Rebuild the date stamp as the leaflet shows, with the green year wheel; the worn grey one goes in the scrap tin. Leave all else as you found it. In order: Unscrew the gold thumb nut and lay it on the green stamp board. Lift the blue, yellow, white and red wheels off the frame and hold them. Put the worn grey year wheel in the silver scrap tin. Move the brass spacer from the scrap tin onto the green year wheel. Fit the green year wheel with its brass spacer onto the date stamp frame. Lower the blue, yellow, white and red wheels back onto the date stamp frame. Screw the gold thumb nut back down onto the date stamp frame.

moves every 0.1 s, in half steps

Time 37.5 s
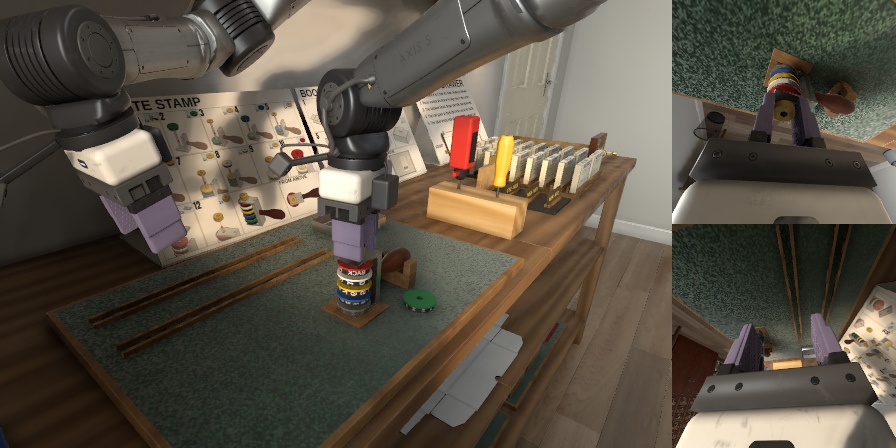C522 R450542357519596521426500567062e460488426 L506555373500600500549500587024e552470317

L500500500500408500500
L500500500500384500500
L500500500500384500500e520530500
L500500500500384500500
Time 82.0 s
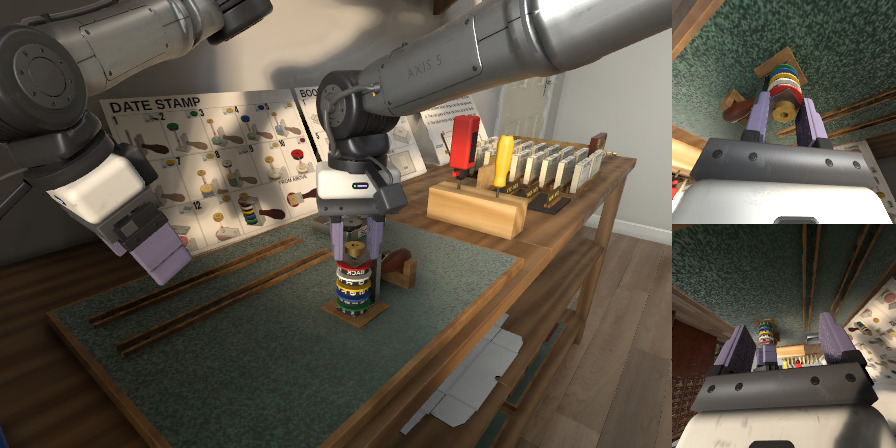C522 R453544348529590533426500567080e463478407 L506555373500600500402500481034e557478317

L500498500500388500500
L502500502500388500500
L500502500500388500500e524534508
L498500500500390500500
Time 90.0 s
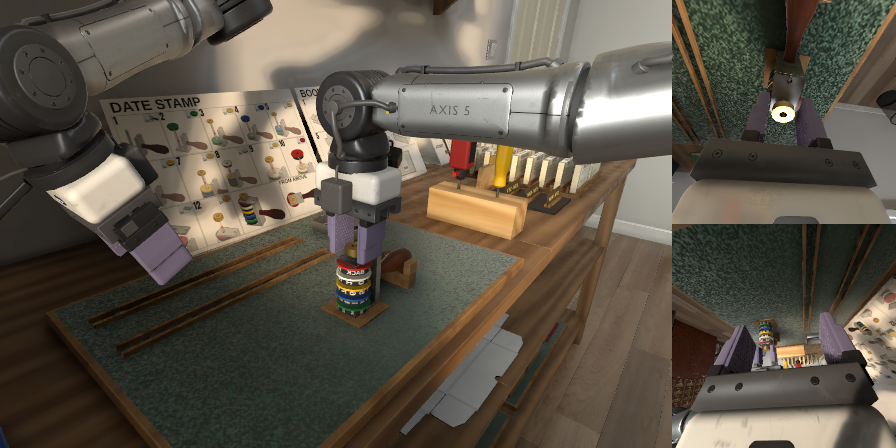C522 R453544348529590533426500567080e463478407 L506555373500600500581500441034e572499325

L498500500498386500500
L500502502500386500500e524538536
L500500502500384500500
L500500498500384500500
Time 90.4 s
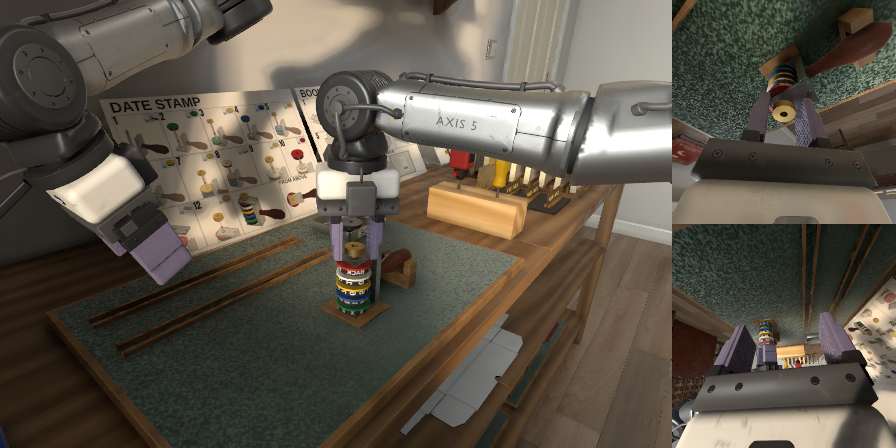C522 R453544348529590533426500567080e463478407 L506555373500600501598499519034e577507332

L500500500498392500484e522534542
L500502500498428500500
L500500500498468500500
L500500500500492500500
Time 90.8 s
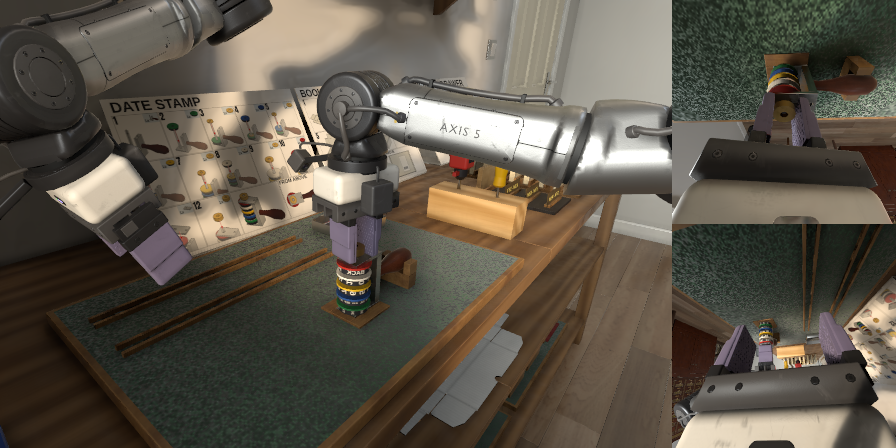C522 R453544348529590533426500567080e463478407 L506555373501600500581500559024e580512338

hold
hold
L500500500500500500493
L500500500500500500504
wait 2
L500500500500544500500
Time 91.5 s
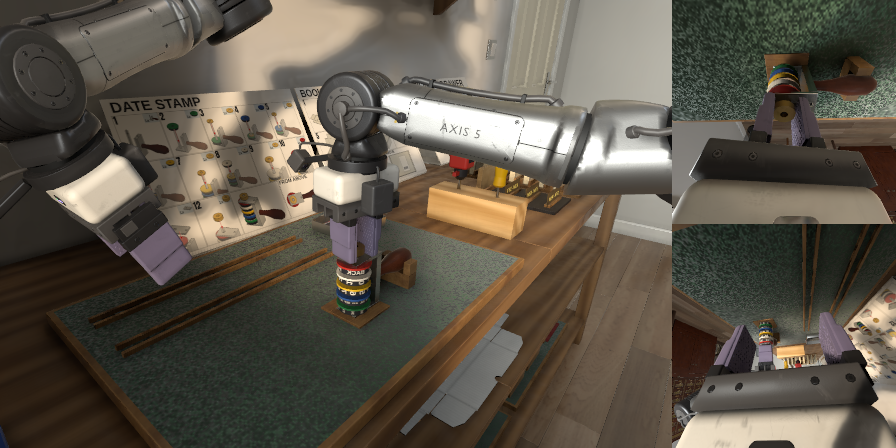C522 R453544348529590533426500567080e463478407 L506555373500600500582500558024e580512338

L500500500500590500500e480470460
L500500500500614500500
L500500500500614500500
L500500500500614500500e474460460
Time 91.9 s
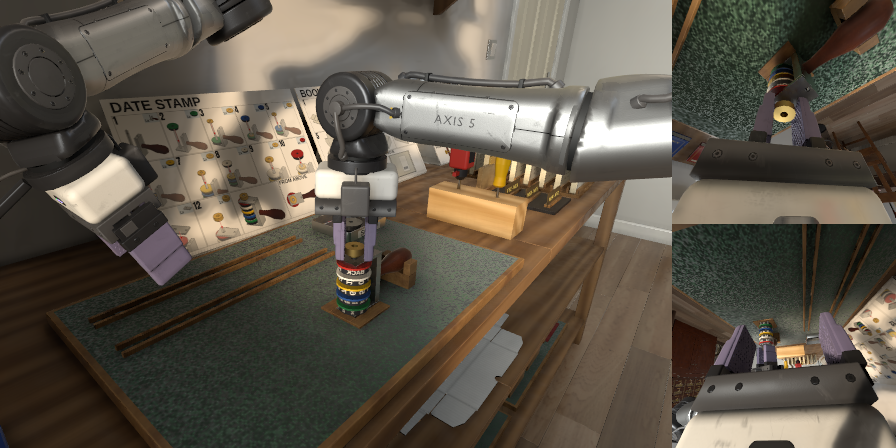C522 R453544348529590533426500567080e463478407 L506555373500600500598500482024e576506330

L500500500500612500500
L500500500500612500500
L502500500500612500500e472458470
L502500500500614500500
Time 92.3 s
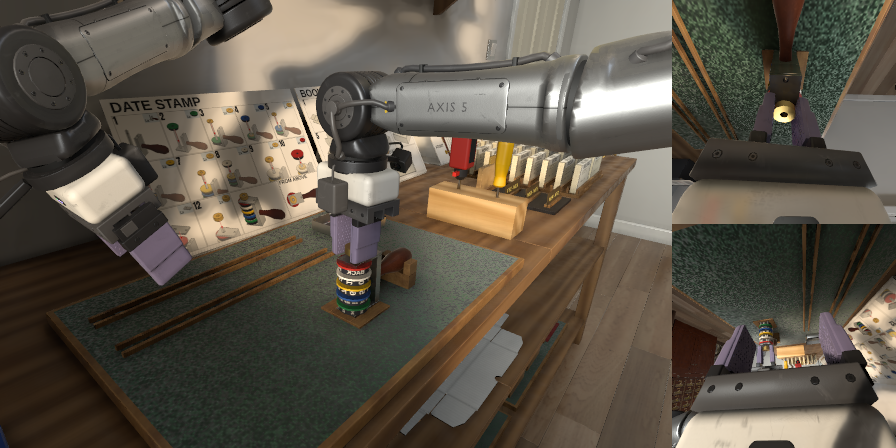C522 R453544348529590533426500567080e463478407 L506555373500600500555500417024e570497323

L502500500500614498500
L500500500500614498500
L500500500500614500500e472458484
L500500500500614500500
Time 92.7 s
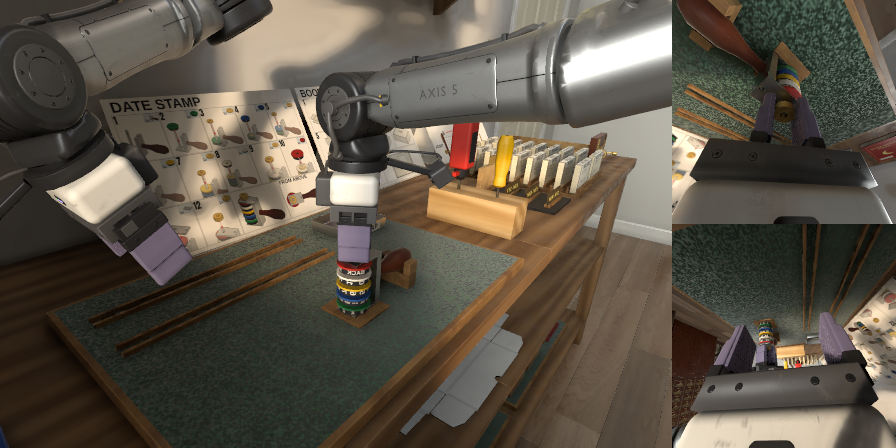C522 R453544348529590533426500567080e463478407 L506555373500600500477500403023e565489319

L500500500500614500500
L500498500500612500500
L500498500500614500500e472458492
L500498500500614500500
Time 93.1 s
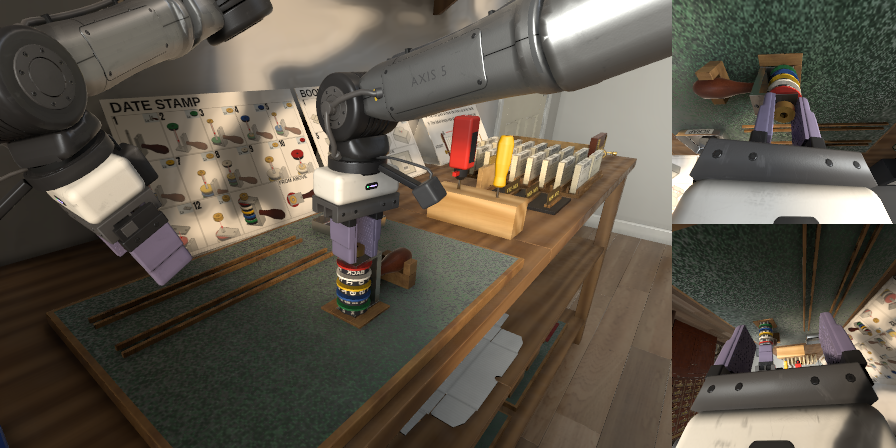C522 R453544348529590533425500567080e463478407 L506556373500600500413500450023e559481317

L500498500500612500500
L500498500500614500500
L500498500500614500500e476462500
L500500500500614500500
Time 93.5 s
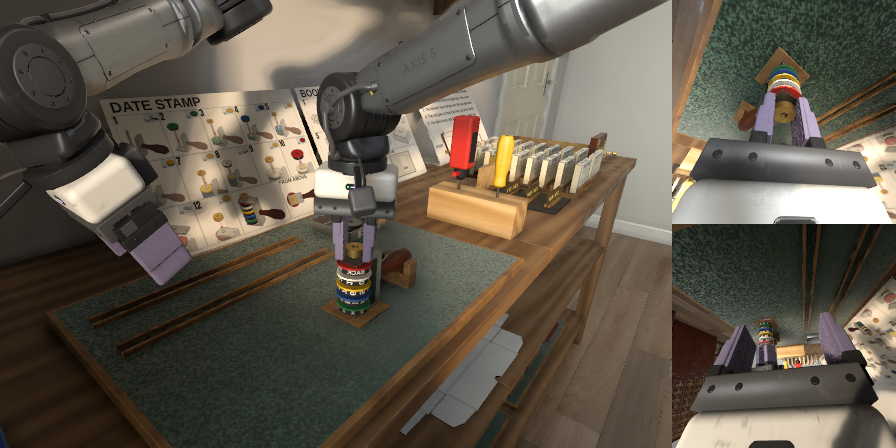C522 R453544348529590533426500567080e463478407 L506556373500600500404500529023e554474317

L500500500500612500500
L500498500500614500500
L500498500500614500500e476464506
L500500500500614500500
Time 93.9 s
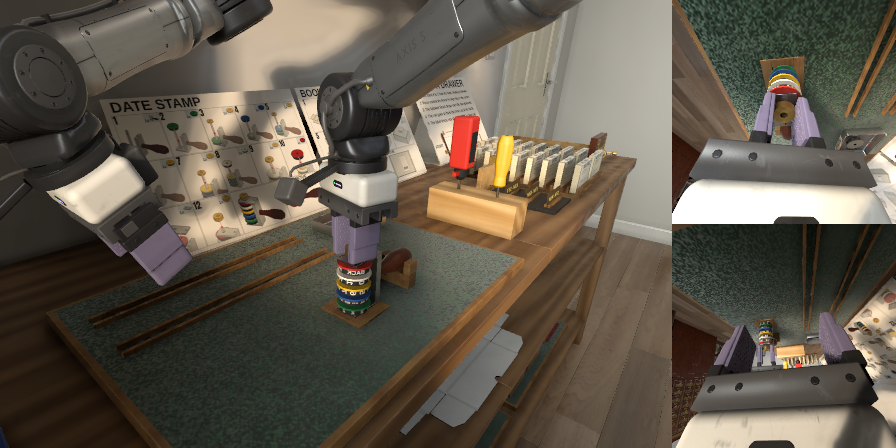C522 R453544348529590533425500567080e463478407 L506556373500600500455500589023e550467318

L500500500500606500511
L500498500500572500500
L500498500500534500500
L500500500500510500500
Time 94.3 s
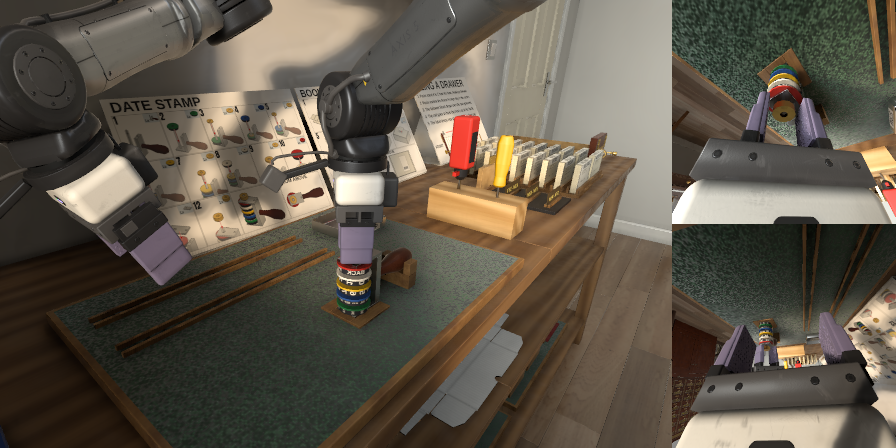C522 R453544348529590533426500567080e463478407 L506555373500600500497500600034e547463319

hold
hold
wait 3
L500500500500456500500
L500500500500412500500e514518494
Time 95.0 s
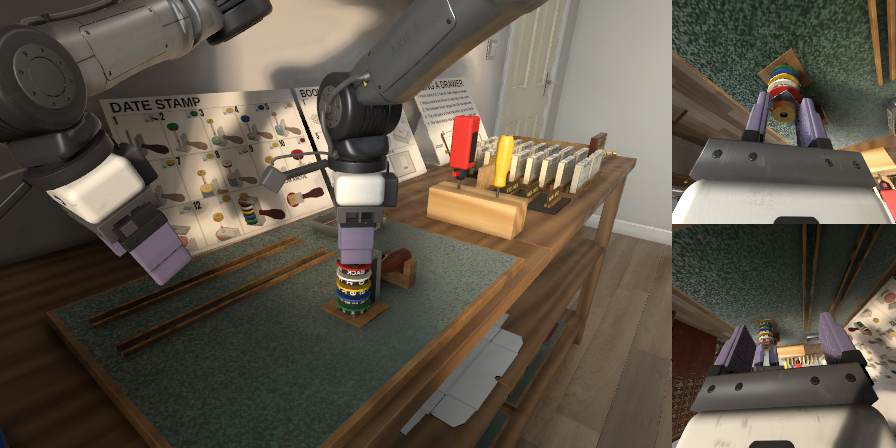C522 R453544348529590533426500567080e463478407 L506555373500600500487500599034e548464319

L502500500500390500500
L500500500500388500500
L500500500500388500500
L500500500500388500500e520528494
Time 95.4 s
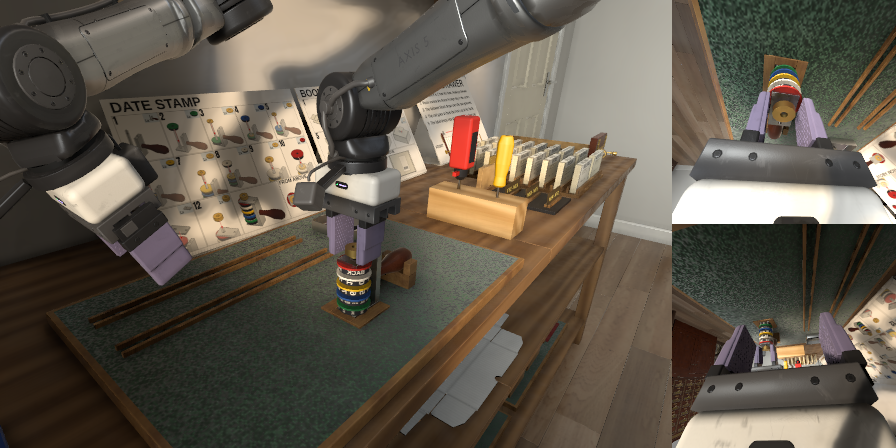C522 R453544348529590533426500567080e463478407 L506555373500600500420500560034e552470318

L500500500500390500500
L500500500500388500500
L500500500500388500500
L500502500500388500500e522532500
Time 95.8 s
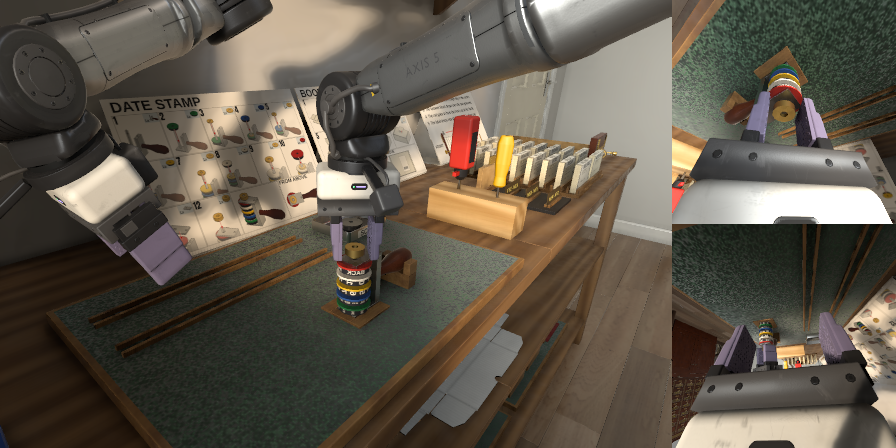C522 R453544348529590533426500567080e463478407 L506555373500600500401500485034e557477317

L500502500500390500500
L500500500500388500500
L500500500500388500500
L500500500500388500500
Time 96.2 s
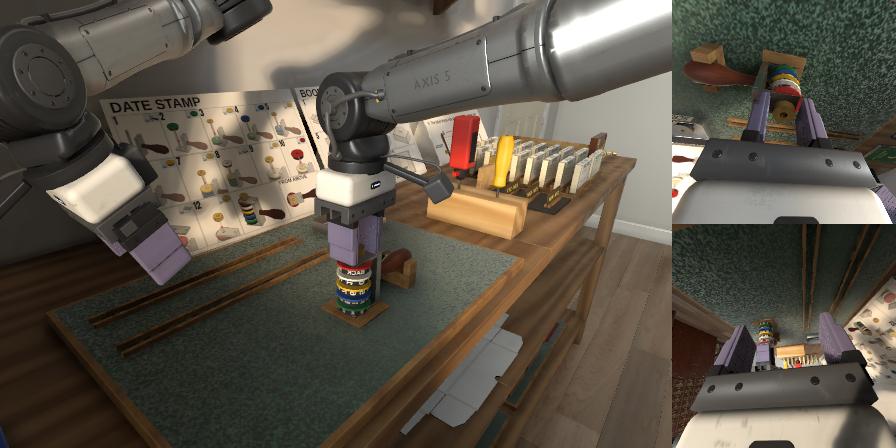C522 R453544348529590533426500567080e463478407 L506555373500600500442500419034e562484318

L500500500500388500500e522534510
L500500500500390500500
L500500500500390500500
L502500500500388500500
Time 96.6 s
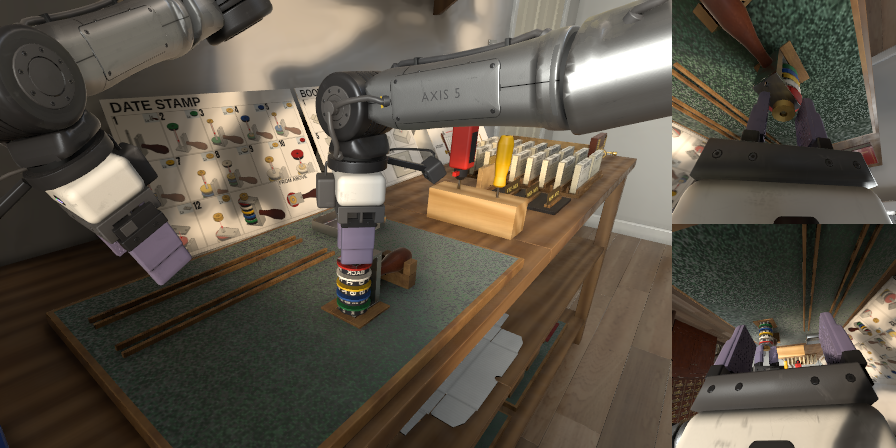C522 R453544348529590533426500567080e463478407 L506555372500600500518500402034e567492320

L502500500500388500500e524538520
L500500500500388500500
L498500500500388500500
L500502502500390500500
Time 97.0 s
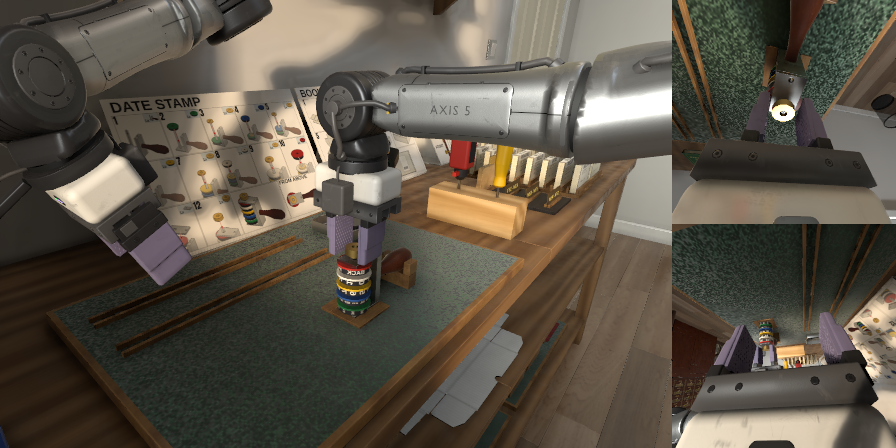C522 R453544348529590533426500567080e463478407 L506555372500600500583500445034e572500325

L500502502500390500500e522536532
L500500502500388500500
L500500500500388500500
L500500500500396500484e522532540
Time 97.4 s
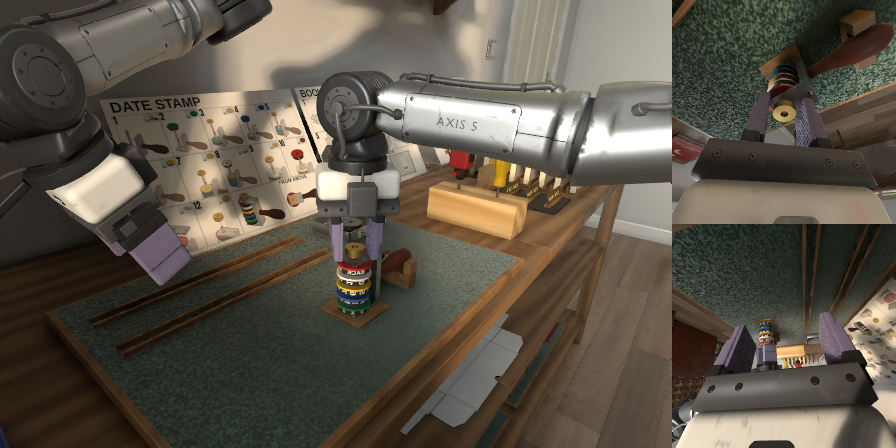C522 R453544348529590533426500567080e463478407 L506555373500600501598500521034e578508333

L500500500498430500500
L500500498498466500500
hold
L500500500
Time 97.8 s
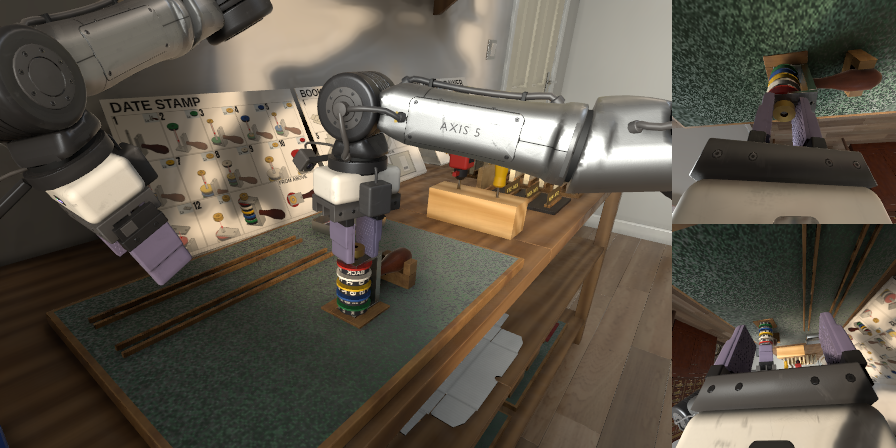C522 R453544348529590533426500567080e463478407 L506555372500600500586500552025e580511337

hold
L500500500500500500492
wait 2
L500500500500548500500
L500500500500594500500e478470460
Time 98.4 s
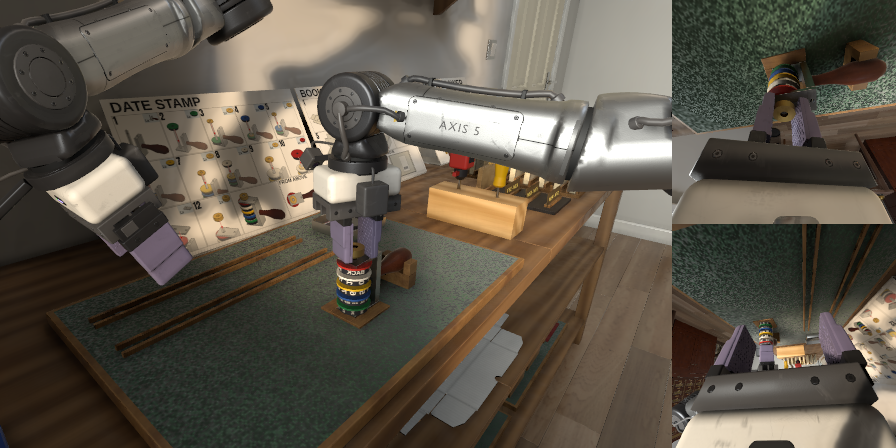C522 R453544348529590533426500567080e463478407 L506555373500600500595500532025e579510335

L500500500500616500500
L500500500500616500500
L500500500500616500500e472456462
L500500500500616500500
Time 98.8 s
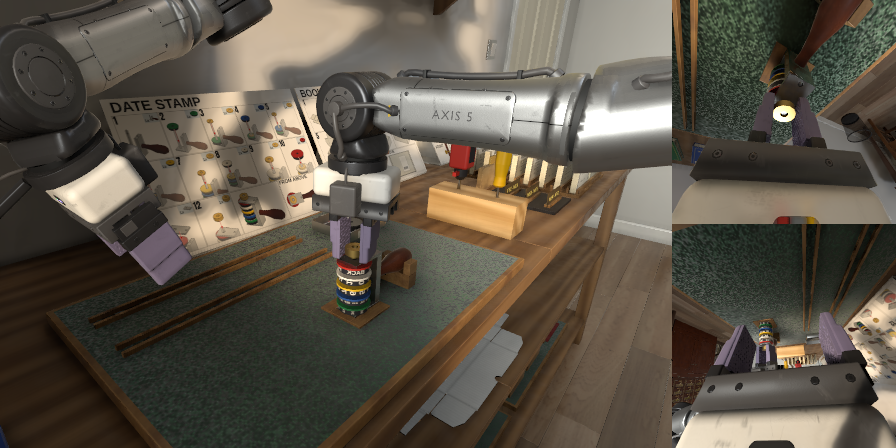C522 R453544348529590533426500567080e463478407 L506556373500600500588500452025e573502327

L500500500500618500500
L502500500500618498500
L502500500500616500500e470456476
L502500500500616500500
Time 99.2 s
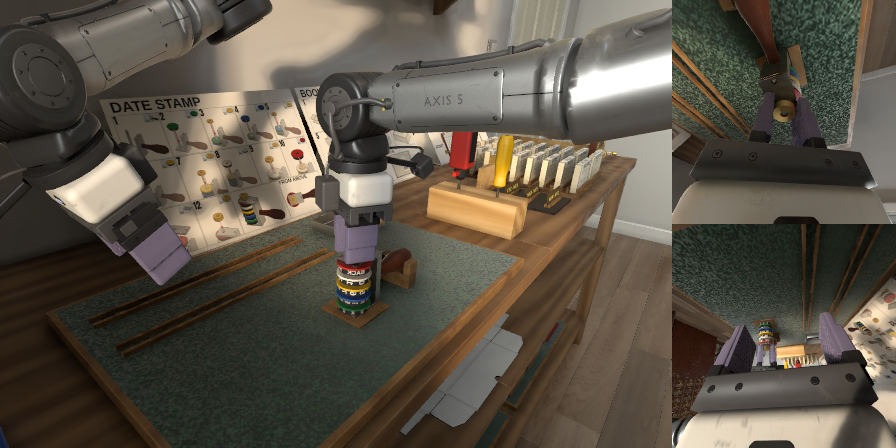C522 R453544348529590533426500567080e463478407 L506556373500600500523500403025e568493321

L502500500500616500500
L500500500500618500500
L500500500500618500500e470456488
L500500500500618500500
